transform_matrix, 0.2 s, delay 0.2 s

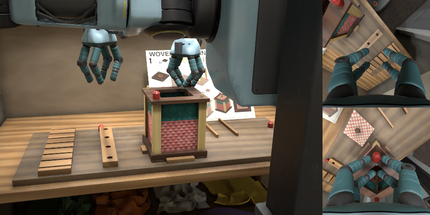R 434 122 210, 0 0 -100, -66 -75 0, 20, tips 19 -18 131, 19 19 131, -19 10 128, -19 -9 128. L 330 364 255, 0 0 -100, -75 66 0, 30, tips 18 23 131, 19 -23 131, -19 -23 131, -19 23 131. Base. Camera -502 333 414, 95 -14 -28, -15 -99 0
right matrix: 0.751 -0.660 -0.001 0.434 -0.660 -0.751 -0.002 0.122 0.000 0.002 -1.000 0.210; gripper: 0.020; thumb: 0.019 -0.018 0.131; index: 0.019 0.019 0.131; middle: -0.019 0.010 0.128; ring: -0.019 -0.009 0.128
left matrix: -0.660 -0.752 0.001 0.330 -0.752 0.660 0.003 0.364 -0.003 0.002 -1.000 0.255; gripper: 0.030; thumb: 0.018 0.023 0.131; index: 0.019 -0.023 0.131; middle: -0.019 -0.023 0.131; ring: -0.019 0.023 0.131
base: 0.000 0.000 0.000

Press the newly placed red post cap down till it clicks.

right matrix: 0.751 -0.660 -0.001 0.434 -0.660 -0.751 -0.002 0.122 0.000 0.002 -1.000 0.221; gripper: 0.022; index: 0.019 0.018 0.131; middle: -0.019 0.017 0.131; ring: -0.019 -0.017 0.130
left matrix: -0.660 -0.752 0.001 0.330 -0.752 0.660 0.003 0.364 -0.003 0.001 -1.000 0.255
